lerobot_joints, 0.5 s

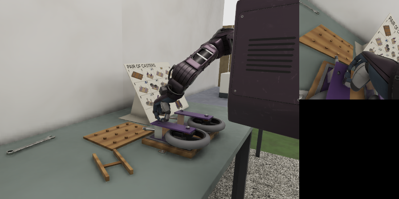R joints 99 31 -119 130 44 -79 116, 436 -57 74, -1 1 -100, 100 -10 -1, 3, tips 15 27 90, 15 48 92, 6 38 53, -9 35 47, -18 35 43. Torso joints 641. Base. Camera -88 435 307, 75 -63 -21, -64 -77 1
{"j1.pos": 99.2, "j2.pos": 30.8, "j3.pos": -119.0, "j4.pos": 129.5, "j5.pos": 44.2, "j6.pos": -79.0, "j7.pos": 115.7, "grip.pos": 4, "thumb_x.pos": 15.2, "thumb_y.pos": 27.2, "thumb_z.pos": 90.0, "index_x.pos": 15.2, "index_y.pos": 48.3, "index_z.pos": 92.3, "middle_x.pos": 5.8, "middle_y.pos": 37.7, "middle_z.pos": 52.5, "ring_x.pos": -8.5, "ring_y.pos": 35.1, "ring_z.pos": 47.2, "little_x.pos": -18.4, "little_y.pos": 35.4, "little_z.pos": 42.9, "t1.pos": 640.6, "forward.pos": 0.0, "left.pos": 0.0, "turn_left.pos": 0.0}

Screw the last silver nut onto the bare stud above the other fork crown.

{"j1.pos": 104.1, "j2.pos": 24.7, "j3.pos": -124.8, "j4.pos": 128.5, "j5.pos": 48.8, "j6.pos": -80.5, "j7.pos": 128.6, "grip.pos": 0, "thumb_x.pos": 15.6, "thumb_y.pos": 32.3, "thumb_z.pos": 88.1, "index_x.pos": 17.3, "index_y.pos": 39.7, "index_z.pos": 87.9, "middle_x.pos": 5.8, "middle_y.pos": 37.7, "middle_z.pos": 52.4, "ring_x.pos": -8.6, "ring_y.pos": 35.3, "ring_z.pos": 47.2, "little_x.pos": -18.1, "little_y.pos": 35.4, "little_z.pos": 42.8, "t1.pos": 641.2, "forward.pos": 0.0, "left.pos": -0.1, "turn_left.pos": 0.0}
